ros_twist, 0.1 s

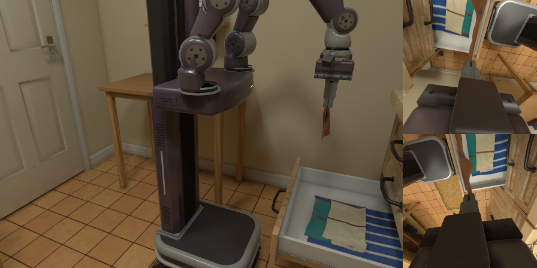R 427 -77 934, 0 0 -100, 100 2 0, 2. L 425 107 935, 0 0 -100, -100 -1 0, 2. Base. Camera 438 -946 1167, -41 83 -38, 90 44 -2

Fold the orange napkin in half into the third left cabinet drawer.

right_twist: {linear: {x: 0.000, y: 0.000, z: 0.000}, angular: {x: 0.00, y: 0.00, z: 0.00}}
right_gripper: {position: 0.001}
left_twist: {linear: {x: 0.000, y: 0.000, z: 0.000}, angular: {x: 0.00, y: 0.00, z: 0.00}}
left_gripper: {position: 0.000}
cmd_vel: {linear: {x: 0.000, y: 0.000}, angular: {z: 0.00}}
